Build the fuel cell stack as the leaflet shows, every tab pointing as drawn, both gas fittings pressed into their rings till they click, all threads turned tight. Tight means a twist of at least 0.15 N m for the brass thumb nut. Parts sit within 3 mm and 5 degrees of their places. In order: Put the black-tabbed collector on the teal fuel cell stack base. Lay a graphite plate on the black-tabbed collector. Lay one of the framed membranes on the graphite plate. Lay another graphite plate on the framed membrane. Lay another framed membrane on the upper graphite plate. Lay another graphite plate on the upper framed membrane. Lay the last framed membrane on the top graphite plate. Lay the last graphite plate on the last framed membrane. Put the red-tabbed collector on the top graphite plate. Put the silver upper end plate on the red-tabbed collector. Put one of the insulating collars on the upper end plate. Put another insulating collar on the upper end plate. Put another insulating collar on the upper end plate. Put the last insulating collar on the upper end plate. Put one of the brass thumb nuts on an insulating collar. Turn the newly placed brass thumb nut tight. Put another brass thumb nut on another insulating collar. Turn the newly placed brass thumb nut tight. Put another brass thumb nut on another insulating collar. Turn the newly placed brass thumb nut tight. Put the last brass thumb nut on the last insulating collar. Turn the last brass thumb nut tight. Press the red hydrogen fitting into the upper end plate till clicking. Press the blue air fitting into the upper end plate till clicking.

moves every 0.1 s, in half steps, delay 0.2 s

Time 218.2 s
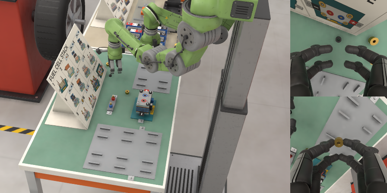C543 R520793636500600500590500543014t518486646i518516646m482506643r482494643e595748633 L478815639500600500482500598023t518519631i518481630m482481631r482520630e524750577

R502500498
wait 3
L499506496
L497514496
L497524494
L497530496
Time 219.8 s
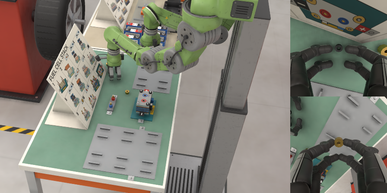C543 R520793636500600500590500543014t518486646i518516646m482506643r482494643e595748633 L477825638500600500482500598022t518519631i518481630m482481630r482520630e523751578

hold
Lt500497500i500505500m500505500r500495500
Lt500498500i500505500m500505500r500495500
Lt500502500i500500501r500495500
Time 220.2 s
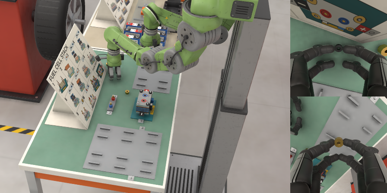C543 R519793636500600500590500543014t518486646i518516646m482506643r482494643e595748633 L477825638500600500482500598013t518514630i518485630m482486630r482515630e523751578

Li500499500m500505500r500495500
Lm500505500r500495500
Lr500495500
Lm500504500r500496500
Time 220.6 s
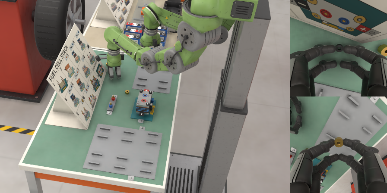C543 R519793636500600500590500543014t518486646i518516646m482506643r482494643e595748633 L477825638500600500482500598014t518516630i518486630m482491630r482509630e523751578

Lt500497499i500503499m500502499r500498499
Lt500494498i500507497m500506497r500495497
Lt500492497i500511495m500509494r500491494
hold
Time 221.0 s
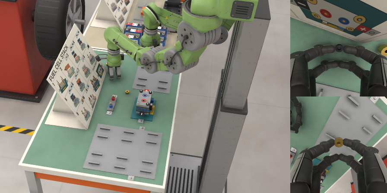C543 R519793636500600500590500543014t518486646i518516646m482506643r482494643e595748633 L477825638500600500482500598011t518514630i518487630m482494630r482506630e523751578

Lt500493498i500510496m500509495r500491495
L502500498t500493497
hold
Li500511495
hold
L502498498
L502488498
L505474495
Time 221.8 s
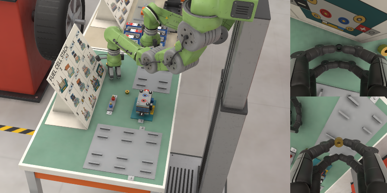C543 R520793636500600500590500543014t518486646i518516646m482506643r482494643e595748633 L477825638500600500482500598009t518513630i518487630m482494630r482506630e523751578

L528462484500496500500
L552458469498492500500
R503498495 L559450443498482500500
L548438425500474500500
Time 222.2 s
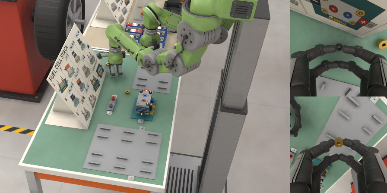C543 R519793636500600500590500543014t518486646i518516646m482506643r482494643e595748633 L482819635500600500479500598009t518513631i518488631m482494630r482506630e528753573

L541434416500470498500
L539434414498470498500
L540438412498468498500
L542444409498466498500
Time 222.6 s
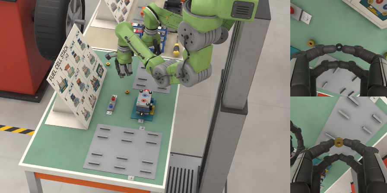C543 R520793636500600500590500543014t518486646i518516646m482506643r482494643e595748633 L491806620499600501461499592009t518513631i518488631m482494630r482506630e538757559

L545462403498464498500
L549482398496464499500
L550496394495464497500
L548500394497462496500
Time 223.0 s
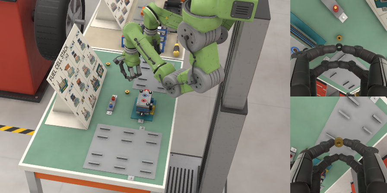C543 R520793636500600500590500543014t518486646i518516646m482506643r482494643e595748633 L501797598499600501437499578009t518513631i518488631m482494630r482506630e549757544

L545500401498464498500
L542502409498468498500
L531502433498476498500
L520502457498482498500
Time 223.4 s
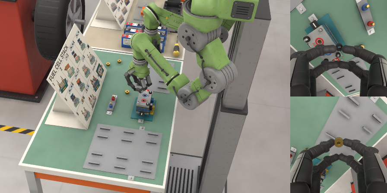C543 R520793636500600500590500543014t518486646i518516646m482506643r482494643e595748633 L509797581500600501422499563009t518513631i518488631m482494630r482506630e562757530

L509502479
hold
L500500498498500500500
hold
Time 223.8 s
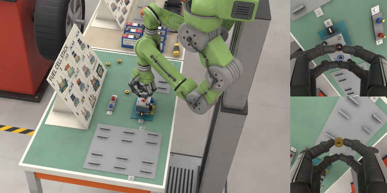C543 R520793636500600500590500543014t518486646i518516646m482506643r482494643e595748633 L511797575500600500418500557009t518513631i518488631m482494630r482506630e567757527

L500502500
L497508496
L495516493
L495522493
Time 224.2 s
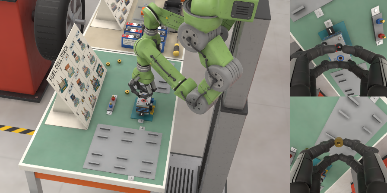C543 R520793636500600500590500543014t518486646i518516646m482506643r482494643e595748633 L511798574500600500418500557009t518513631i518488631m482494630r482506630e567757527

L495524493
L497522496
L500518498
L502516500
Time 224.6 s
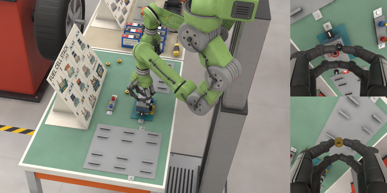C543 R520793636500600500590500543014t518486646i518516646m482506643r482494643e595748633 L510803573500600500418501557009t518513631i518488631m482494630r482506630e568759527

L502514500t500495497i500508496m500507496r500493496
L500510500t500498499i500503499m500503499r500497499
Lt500501500i500499500m500499500r500501500
Lt500502500
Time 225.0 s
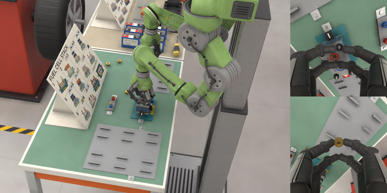C543 R520793636500600500590500543014t518486646i518516646m482506643r482494643e595748633 L510806573500600500418500557009t518513631i518488631m482494630r482506630e568760526

Lt500503500i500497500m500498500r500502500
Lt500504500i500495500m500493500r500507500
Lt500504500i500494500m500490500r500510500
Lt500502500i500497500
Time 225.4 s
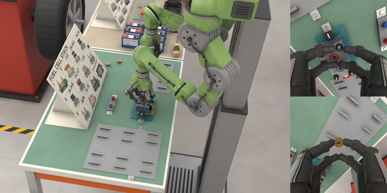C543 R520793636500600500590500543014t518486646i518516646m482506643r482494643e595748633 L510806573500600500418500557016t518517631i518484631m482489630r482511630e568760526

hold
hold
hold
hold
hold
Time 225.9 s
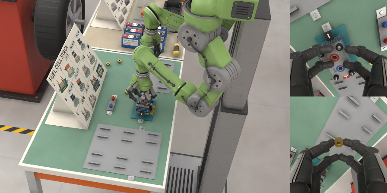C543 R520793636500600500590500543014t518486646i518516646m482506643r482494643e595748633 L510806573500600500418500557020t518518631i518482631m482483630r482518630e568760526

hold
hold
L500500500
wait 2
Lt500502502i500498502m500497503r500503503
Lt500513511i500486511m500486512r500514512
Lt500533517i500466518m500465518r500534518
Lt500544513i500456514m500456514r500544514
Lt500537504i500458507m500457507r500541506
Lt500524498r500526498
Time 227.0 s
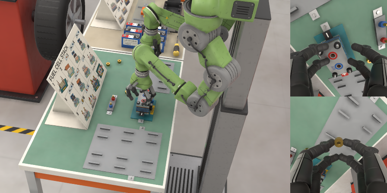C543 R520793636500600500590500543014t518486646i518516646m482506643r482494643e595748633 L509803574499600501418499557071t518550648i518463646m482464646r482548648e567759527

Lt500511498i500483497m500466498
Lm500459494
Rm500494497r500506497 Lm500455490
Lm500489496
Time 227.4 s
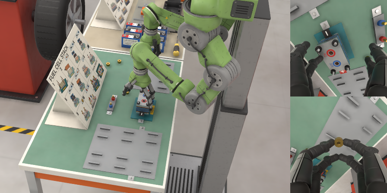C543 R519793636500600500590500543014t518486646i518516646m482506643r482494643e595749633 L510806574503600499417503556126t518574647i518428647m482432648r482573647e567760527

R503498492500492500500 L500486498501500506500m500505502
R501500482502480500500 L498474500499500508500t500497500i500501500m500511504r500499500
R501502462502460500500e495510519 L478468489t500490500i500506500m500513502r500493500
R502502439500438500500e489516526 L451470470t500488500i500512500m500515501r500488500
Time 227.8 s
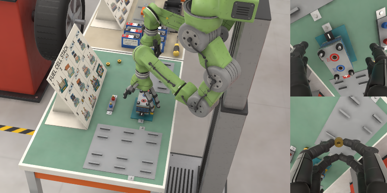C543 R520793634500600500588500548014t518486646i518516646m482506643r482494643e595748634 L510804573498600500417499556126t518574647i518427647m482423646r482573647e568759526

R503502419500420500500 L425476452t500490500i500511500m500512500r500489500
R503502407500408500500 L411484442t500493500i500511500m500512500r500489500
R502504401498400498500 L404492436t500495500i500511500m500512500r500489500
R502502401498398498500 L402494437t500496500i500511500m500512500r500489500
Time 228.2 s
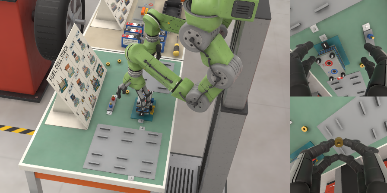C543 R520794616500600502544499590014t518486646i518516646m482506643r482494643e592750640 L494799563498600500418499557101t518559647i518442647m482442647r482558647e564757532

R502502399498400498500 L402492437t500495500i500511500m500512500r500489500
R504502398498400500500 L402492437t500493500i500511500m500512500r500489500
R504502398496400501500 L408492432t500492500i500511500m500512500r500489500
R504500400496398501500 L415494423t500491500i500511500m500512500r500488500
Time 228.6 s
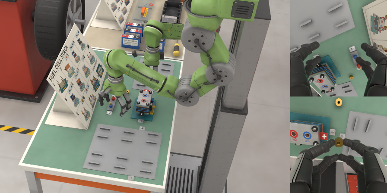C543 R521794599500600502484498599014t518486646i518516646m482506643r482494643e582749641 L477797552498600500418499557083t518553647i518454647m482455647r482546647e550756537

R505500406498404498500 L436494414t500491500i500512500m500512500r500488500
R504500415498414498500e461484463 L461496408t500491500i500512500m500512500r500488500e475498493
R505500433498434500500 L481498422t500491500i500513500m500512500r500488500
R504500455496454501500 L492498445t500488500i500506500m500505500r500494500
